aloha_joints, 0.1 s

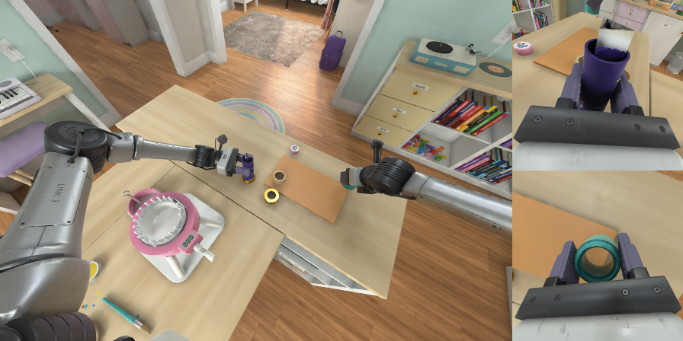R joints 102 37 -122 99 -109 46 56, 610 -176 102, 44 14 -89, 30 -95 0, 52. L joints 86 49 -126 90 -147 -50 39, 532 178 87, 14 -99 -5, -99 -14 0, 39. Torso joints 245. Camera 223 25 619, 48 19 -85, 37 -93 0
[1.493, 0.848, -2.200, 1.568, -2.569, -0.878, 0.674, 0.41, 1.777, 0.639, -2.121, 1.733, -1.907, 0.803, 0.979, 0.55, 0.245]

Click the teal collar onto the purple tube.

[1.491, 0.846, -2.201, 1.566, -2.569, -0.876, 0.672, 0.36, 1.811, 0.558, -2.097, 1.764, -1.887, 0.842, 1.028, 0.45, 0.247]
